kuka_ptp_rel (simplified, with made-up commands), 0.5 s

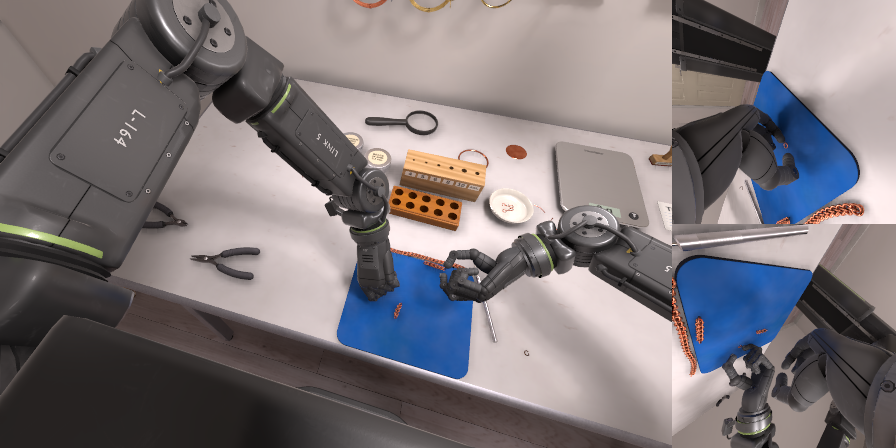R joints 56 54 -82 101 -43 66 -21, 385 -77 842, 13 97 -19, -91 4 -41, 1, tips 14 30 90, 15 50 92, 5 36 62, -8 34 56, -18 33 50. L joints 100 10 -144 97 -22 33 18, 382 1 749, 21 -45 -87, 98 5 21, 9, tips 14 -24 91, 15 -54 92, 5 -36 60, -9 -34 52, -18 -33 47. Torso joints 668. Camera 121 19 1325, 52 15 -84, 28 -96 0

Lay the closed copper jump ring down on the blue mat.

R: PTP_REL {A1 0.09, A2 0.07, A3 0.03, A4 0.15, A5 0.03, A6 0.00, A7 0.14}
L: PTP_REL {A1 2.29, A2 2.73, A3 1.91, A4 2.94, A5 -3.47, A6 1.44, A7 3.66}
L: GRIP(9.0)
L: SET_middle({middle_x 0.6, middle_y 0.1, middle_z 1.0})
L: SET_ring({ring_x 0.1, ring_y 0.0, ring_z 1.2})
SET_torso({t1 -1.1})
